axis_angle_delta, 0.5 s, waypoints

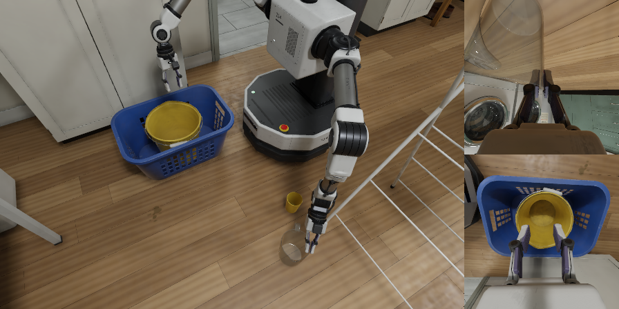R 620 -85 518, 2 20 -98, 99 9 4, 42. L 398 683 177, 43 49 -76, -78 62 -4, 6. Camera 825 841 1254, -28 -53 -80, -89 46 0

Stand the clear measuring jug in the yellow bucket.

right position: 0.0 0.0 0.0
left position: 7.0 -15.0 8.6; rotation: -0.01 -0.01 -1.00 25.7; gripper: 0.0
